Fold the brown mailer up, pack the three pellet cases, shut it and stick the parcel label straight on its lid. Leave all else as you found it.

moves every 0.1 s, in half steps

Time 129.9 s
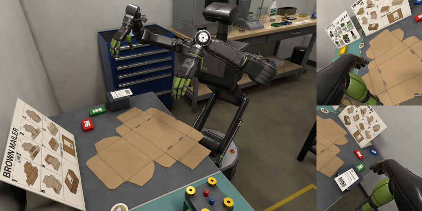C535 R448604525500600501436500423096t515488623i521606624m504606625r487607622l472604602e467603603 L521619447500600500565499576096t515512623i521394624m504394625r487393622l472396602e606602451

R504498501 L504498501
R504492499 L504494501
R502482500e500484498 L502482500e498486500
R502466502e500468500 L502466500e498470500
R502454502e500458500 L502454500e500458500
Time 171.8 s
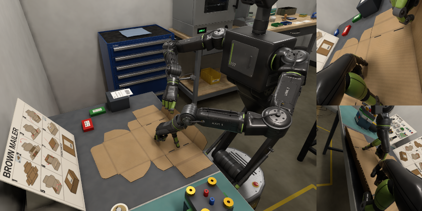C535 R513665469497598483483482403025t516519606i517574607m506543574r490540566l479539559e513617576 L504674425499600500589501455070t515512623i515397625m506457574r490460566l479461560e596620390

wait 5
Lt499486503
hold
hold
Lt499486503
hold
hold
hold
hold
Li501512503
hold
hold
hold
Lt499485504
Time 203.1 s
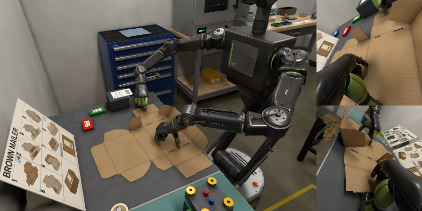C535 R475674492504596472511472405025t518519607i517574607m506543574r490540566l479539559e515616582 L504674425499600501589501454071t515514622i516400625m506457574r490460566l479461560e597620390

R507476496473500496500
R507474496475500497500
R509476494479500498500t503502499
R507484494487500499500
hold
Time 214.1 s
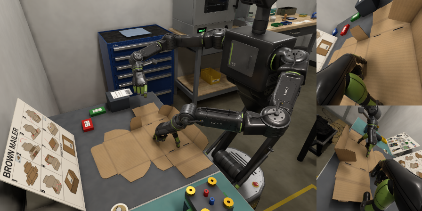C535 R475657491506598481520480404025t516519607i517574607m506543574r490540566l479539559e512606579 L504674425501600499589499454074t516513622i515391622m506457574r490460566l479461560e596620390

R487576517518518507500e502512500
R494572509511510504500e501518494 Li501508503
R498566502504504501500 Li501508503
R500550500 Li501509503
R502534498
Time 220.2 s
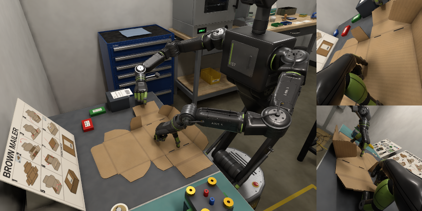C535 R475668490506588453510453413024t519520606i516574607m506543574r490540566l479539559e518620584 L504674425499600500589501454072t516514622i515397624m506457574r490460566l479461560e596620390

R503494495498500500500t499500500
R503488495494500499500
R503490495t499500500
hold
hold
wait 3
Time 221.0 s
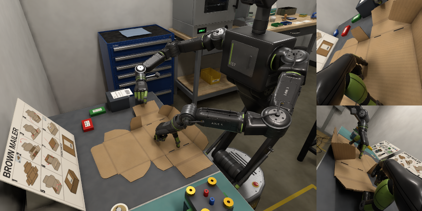C535 R476666489506587450510450414025t518519606i516574607m506543574r490540566l479539559e518620584 L504674425499600500589501454072t516514622i515397624m506457574r490460566l479461560e596620390

R503492495496500499500
R505486493492500500500
R505490495494500499500
R504496497
hold
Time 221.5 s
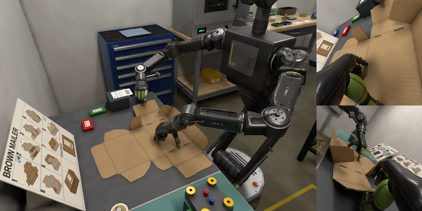C535 R476664488507585447510447416025t518519606i516574607m506543574r490540566l479539559e518621585 L504674425499600500589501454072t516514622i515397624m506457574r490460566l479461560e596620390

hold
Rt500500499
hold
R503496495
R505492493
R506490491
Rt501500500
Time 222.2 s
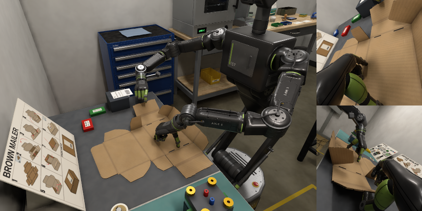C535 R477663487507585447510447416025t518519606i516574607m506543574r490540566l479539559e518620585 L504674425499600500589501454072t516514622i515397624m506457574r490460566l479461560e596620390

R503498495
Rt502499500
hold
Rt502500500
Rt502500500
Rt502500500
hold
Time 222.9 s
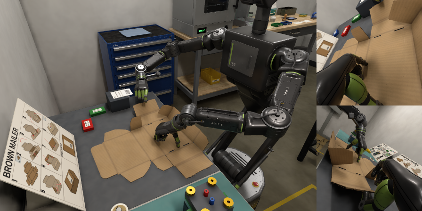C535 R477663487507585447510447416025t519519606i516574607m506543574r490540566l479539559e518620585 L504674425499600500589501454072t516514622i515397624m506457574r490460566l479461560e596620390

hold
hold
hold
hold
hold
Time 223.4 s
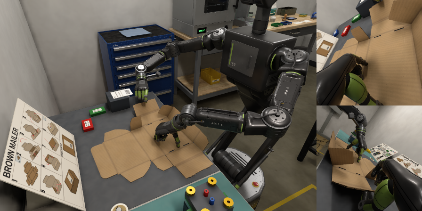C535 R477663487507585447510447416025t520519606i516574607m506543574r490540566l479539559e518620585 L504674425499600500589501454072t516514622i515397624m506457574r490460566l479461560e596620390

hold
hold
Rt500501500
hold
hold
hold
Lt503495501
hold
Rt499500500
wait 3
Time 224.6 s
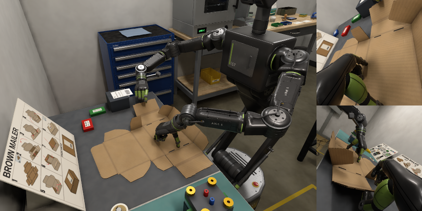C535 R477663487507585447510447416024t519519606i516574607m506543574r490540566l479539559e518620585 L504674425499600500589501454072t516514622i515397624m506457574r490460566l479461560e596620390

hold
Rt499500500
hold
R502496498
R505490493
R508486488t499500500
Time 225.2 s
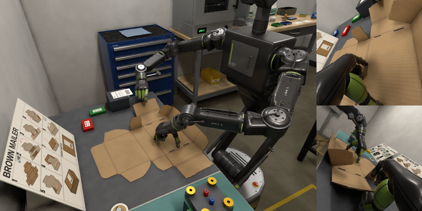C535 R477662486507585447510447416025t518519606i516574607m506543574r490540566l479539559e518620585 L504674425499600500589501454072t516514622i515397624m506457574r490460566l479461560e596620390

R508490490
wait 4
R502498498t500500501
hold
R504496497
hold
R502498498
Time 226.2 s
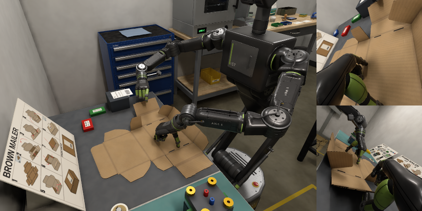C535 R478661485507585447510447416025t517519607i516574607m506543574r490540566l479539559e518619585 L504674425499600500589501454072t516514622i515397624m506457574r490460566l479461560e596620390

Rt501500499
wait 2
R509490484509500502500
R515482472515500503500t501501500 Li500512503
R512484479
R506494491
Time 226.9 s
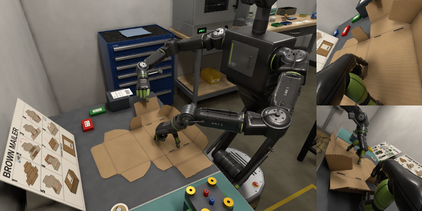C535 R480659482506588453511452413025t518519606i516574607m506543574r490540566l479539559e516617584 L504674425499600500589501454072t516514622i515397624m506457574r490460566l479461560e596620390

hold
Rt501500500
hold
hold
hold
hold
Li501512503
hold
hold
hold
Rt500501500
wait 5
Li501511502
hold
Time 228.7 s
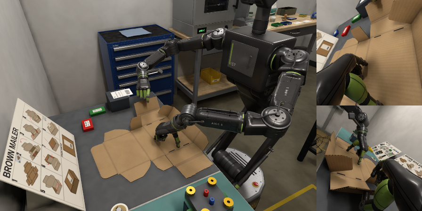C535 R480659482506588453511452413024t518519606i516574607m506543574r490540566l479539559e516617583 L504674425499600500589501454072t516514622i515397624m506457574r490460566l479461560e596620390

Rt499500500
Li501512503
hold
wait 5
R513490473515496501500
R523480446529494502500
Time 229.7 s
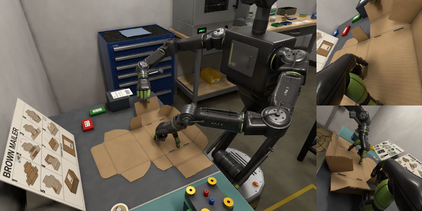C535 R481658479506591459512458410025t517519606i516574607m506543574r490540566l479539559e515615582 L504674425499600500589501454072t516514622i515397624m506457574r490460566l479461560e596620390

R531470434534492505500
R534470438532494506500
R536472437526496505500t501501499
R539480435521496504500
R539490433515498501500t503503498e483472438
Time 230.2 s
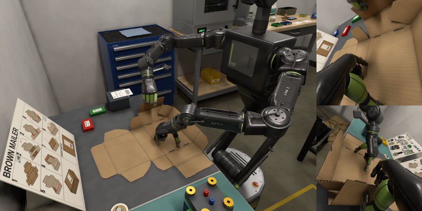C535 R490652464503598483519483403028t516516607i516574607m506545576r490540566l479539559e507604566 L504674425499600500589501454072t516514622i515397624m506457574r490460566l479461560e596620390

R534496440510500500500t503504498
R512490479502500500500t504504498
R486476523496496499500m500499499
R474468550491492498500t500501500
R473468557489490498500t499499501
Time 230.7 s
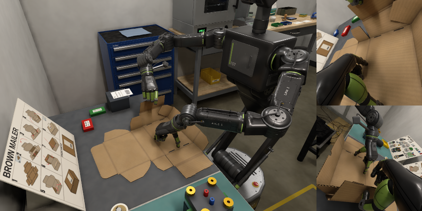C535 R489647466504598482523481405023t519520605i516574607m506543574r490540566l479539559e506602564 L504674425499600500589501454072t516514622i516397625m506457574r490460566l479461560e596620390

R472470561487488497500m500500501 Lt502495501
R471474567487486495500t498499501
R465480577484486493500t497500500e515510544
R463488577482486493500t498500500e514510536
R476496550487490497500
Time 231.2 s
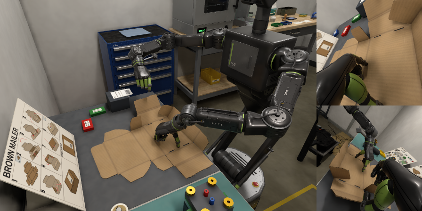C535 R480641484512594468533466412024t516520606i516574607m506543575r490540566l479539559e510605576 L504674425499600500589501454072t516513622i515397624m506457574r490460566l479461560e596620390

R493498516
hold
hold
hold
Lt502495501
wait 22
Li500512503
hold
hold
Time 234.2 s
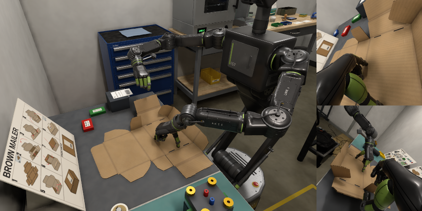C535 R480641485512594468534465412024t516519606i516574607m506543575r490540566l479539559e511605577 L504674425499600500589501454072t516514622i515398625m506457574r490460566l479461560e596620390

Lt502495501
Li501511502
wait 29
Li502512503
hold
hold
hold
hold
hold
Li501511503
Lt501495501
hold
hold
Rt500500501i500501502
Rt501496507i500507509m500501509
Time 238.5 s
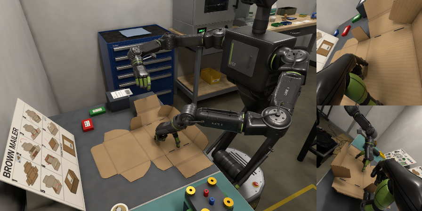C535 R480641485512594468534466412024t516519606i516574608m506543575r490540566l479539559e511605577 L504674425499600500589501454072t516514622i516398625m506457574r490460566l479461560e596620390

Rt501487515i501518516m499508529 Li500511502
Rt500476516i503526514m499534546
Rt500474510i505520508m500555540
Rt499481502i506512501m501550521
Rt498491499i505505499m501532504
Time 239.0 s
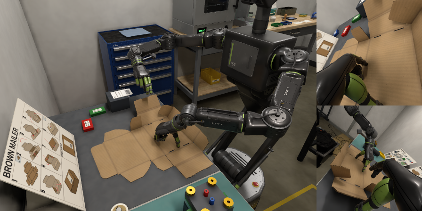C535 R480641485512594468534466412092t517491624i521604625m505592626r490540566l479539559e511605577 L504674425499600500589501454072t516514622i515397624m506457574r490460566l479461560e596620390

Rm501514499
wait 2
Rm500501500
hold
Li501511503
R504498491504502501500 L510518498t501490502i501514503
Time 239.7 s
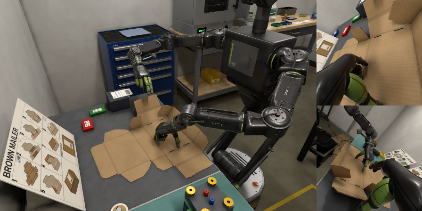C535 R480641485512594468534465412096t515488623i524606624m506606625r490540566l479539559e510605577 L504674425499600500589501454072t516514622i515397624m506457574r490460566l479461560e596620390

R514492470513506503500 L511498496
R527488452524510505500 L513476493t501488504i501518504
R531484442526512509500 L511458494500498500500t500494503
R533484444527512511500 L509444496t499495501i500499500
R534490448528512508500e485458446 L512444498t499491500i500498499m500500499r500500499l500500499e501488494
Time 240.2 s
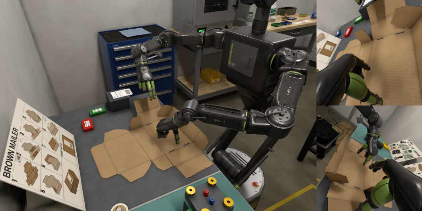C535 R485639474505599486527485405096t515488623i524606624m506606625r490540566l479539559e507599569 L505667424500600500589500455052t516502626i516413628m506457574r490460566l479461560e598617388

R534500446524510507500e485462440 L514450497t499500499i499492497m500499500r500500501l500501500e506476489
R534514440515508505500 L520460500502498502500t499500499i499495498r500500501
R537530435509506502500 L529466500t499499499i499497498m500500501r500500501
R539548435504506501500 L539478502503496504500t500497499i500503499
R540558438 L546482503501496506500t500497498i500504499l500499500
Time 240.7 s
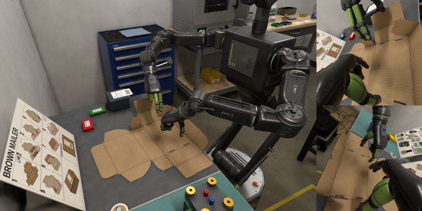C535 R494646458501600500520500402096t515488623i524606624m506606625r490540566l479539559e505595554 L512657423498600501590502457050t515497624i515408625m506456574r490460566l478462560e604613383

R534564450498502502500 L550486506503496505500t500495493i500506494
R525570462498502500500e502530461 L552486505503496505500t500493499i500506500m500500499r500500499
R514576481e503532475 L552490505503496505500t500502501i500499500m501500500r500500499
R505576495 L552490505503496505500t500499498i500503492r500501500
R503568504 L553492507503496505500t501494488i501507486r500500501
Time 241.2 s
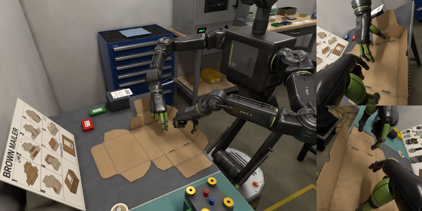C535 R499666449501600500519500402096t515488623i524606624m506606625r490540566l479539559e505604545 L525654424492600504591508460043t515493622i515414622m507457574r490460566l478461560e618613378

R502550502 L553488507501496506500t501490484i501510485
R500538502 L552494505501496506500t500491491i500504498m499500500r500499500
R500526502 L550500504503496505500t499495499i500506499m499500497r500500497l501500498
R501518504 L547508502504494507500t500498498i500502498m499500500r500500499l501500500
L546514503504494509500t501500497i501500496
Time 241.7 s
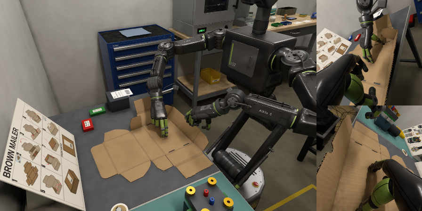C535 R499673449500600498519498402096t515487623i524606624m507605624r490540566l479539559e506609545 L539653425486599505592515465025t515481610i516426610m506457573r490460565l479461559e633612376

Rm499501501 L545522501504492511500i500500498r500500501
Rm499502501 L543526501504490511500r500500501
Rt501501500 L543530501504490511500t500499500i500501500
L539526502504492511500t500499500
Rm499503501 L523514503
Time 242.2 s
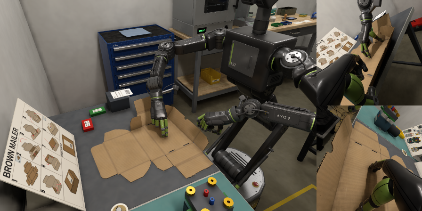C535 R499673449500600497519497402096t515487623i524606624m507605625r490540566l479539559e506609545 L550660426474596508593527474025t516481607i516426608m506457574r490460566l479461560e649613377

Rt502501501 L507504503
hold
Rt501501500m499504501
Rt501501500m498504501
hold
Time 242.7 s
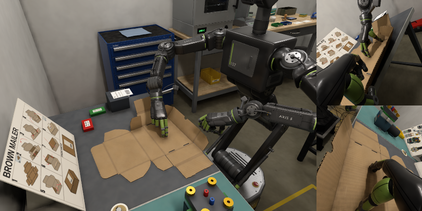C535 R499673449500600497519497402096t515488623i524606624m507605625r490540566l479539559e506609545 L551661426474596508593527474025t517481607i516426608m506457574r490460566l479461560e650613377

Rt501501501m498505501 L496500499
hold
R501516504t501501500
Rm498505500
Rm498506500
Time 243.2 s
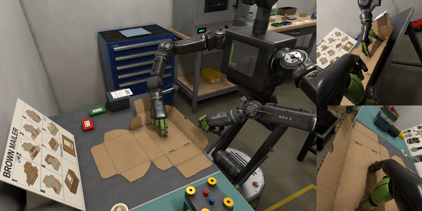C535 R499673449500600497519497402096t515488623i524606624m507605626r490540566l479539559e506609545 L550661426474596508593527474025t517481607i516426608m506457574r490460566l479461560e650614377

hold
Rt500499499
Rt500497498m498505499
R501518504t500496498
R501520504t500495498
R501520504
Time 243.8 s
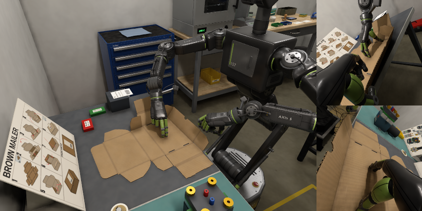C535 R499674449500600496519496402096t515486621i524606624m506607625r490540566l479539559e506609545 L550661426474596508593527474025t517481607i516426608m506457574r490460566l479461560e650614377

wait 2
Rm499503501
Rt499498499
Rm499502501
hold
L496506499
Rm499501501 L481532488
L465556479e474520501
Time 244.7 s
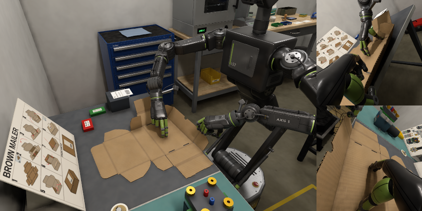C535 R499674449500600496519496402096t515484620i524606624m506608625r490540566l479539559e506610545 L548665424474596508593527474025t517481607i516426608m506457574r490460566l479461560e649615377

L458556474500502500500
Rm500500501 L457542472498508500500
L457516472498516500500
L457492470500522500500
L454484477503524495500
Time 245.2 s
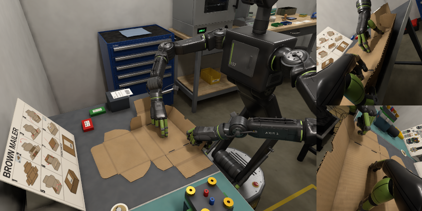C535 R499674448500600496519496402096t515484620i524606624m506608625r490540566l479539559e506609545 L536672417476596511589527463025t517481607i516426608m506457574r490460566l479461560e638614376

R501518506508500500500m499500501 L454486483506526491500e441494500
L452488496510528488500e437516509
Rm499499502 L450488506512532487500
L452490516512534487500
Rt499500500 L454492526512534489500t500499499
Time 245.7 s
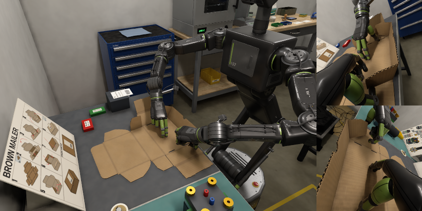C535 R499674448500600496519496402096t515483620i524606624m507607625r490540566l479539559e506609545 L524669418492596526577522441025t517481607i516426608m506457574r490460566l479461560e620617379

L461492537511532492500
L469494545509532496500
Rm499499501 L480498551508530498500t499499500
L489500555506528501500
L501502555503524504500
